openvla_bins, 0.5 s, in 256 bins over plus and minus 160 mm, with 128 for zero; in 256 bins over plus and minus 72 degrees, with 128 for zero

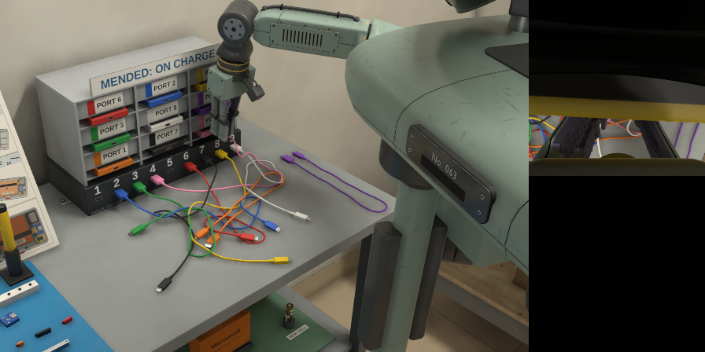R -85 -102 1385, -15 77 62, 70 -36 61, 16. Base. Camera 737, 2 -85 -52

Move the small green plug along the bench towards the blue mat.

131 123 121 128 128 128 43 128 128 128
